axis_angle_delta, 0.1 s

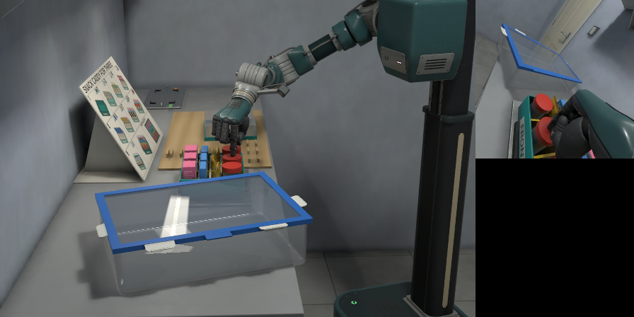R 598 112 102, 18 20 -96, 65 71 27, 0, tips 21 44 80, 17 48 124, 6 44 74, -10 41 66, -22 38 60. Base. Camera 1013 1654 644, -25 -91 -33, -96 27 -2

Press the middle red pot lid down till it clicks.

position: 0.1 -0.1 0.8; rotation: -0.83 0.56 -0.08 0.7; thumb: 0.0 0.0 0.0; index: -0.1 0.0 0.0; middle: 0.0 -0.1 0.0; ring: 0.0 -0.1 0.1; little: 0.0 0.0 0.0
